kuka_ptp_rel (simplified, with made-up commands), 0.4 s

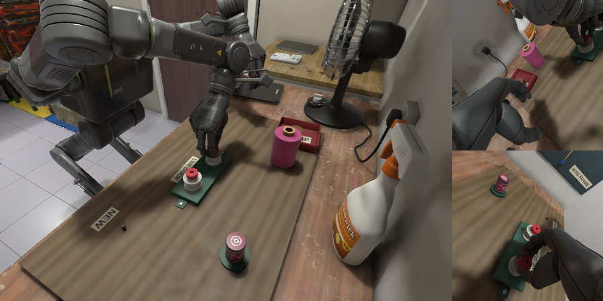R joints 133 8 -123 85 111 -103 154, 510 -110 76, 0 0 -100, -3 -100 0, 20, tips 8 29 124, 25 62 125, 7 67 126, -10 43 56, -22 42 51. L joints 108 51 -70 118 82 -83 42, 479 150 147, 0 0 -100, -90 43 0, 57, tips 15 -10 124, 24 -83 125, 6 -83 125, -10 -40 66, -21 -39 59. Torso joints 176. Base. Camera 742 -508 459, -34 68 -65, 89 46 2

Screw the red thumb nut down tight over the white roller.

R: PTP_REL {A1 0.97, A2 1.86, A3 0.94, A4 4.83, A5 -4.67, A6 2.75, A7 -5.84}
R: GRIP(27.1)
R: SET_thumb({thumb_x -1.1, thumb_y -5.6, thumb_z 0.0})
R: SET_index({index_x -0.3, index_y 5.3, index_z 0.2})
R: SET_middle({middle_x 0.2, middle_y 5.5, middle_z 0.3})
L: PTP_REL {A1 -0.04, A2 -0.05, A3 -0.03, A4 -0.13, A5 -0.02, A6 0.03, A7 -0.08}
